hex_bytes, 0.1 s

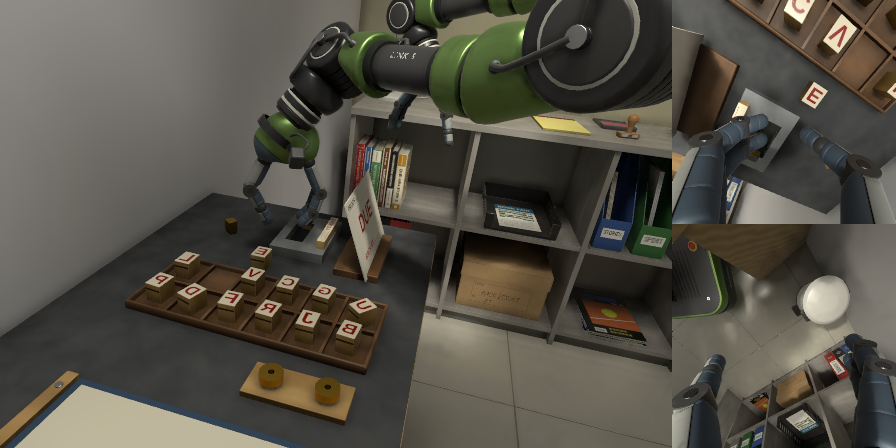R 204 239 987, 0 100 0, -69 0 72, 126, tips 0 -75 146, 12 74 147, -12 74 147. L -54 294 626, 0 100 1, -99 1 -17, 35, tips 0 26 146, 12 -26 147, -12 -26 147. Base. Camera 363, 3 44 90, 100 -8 0

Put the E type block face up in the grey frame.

80080080080080080000080080080080080080080080080082D8577FC8017FA632B88800800800800800800800800800800800800
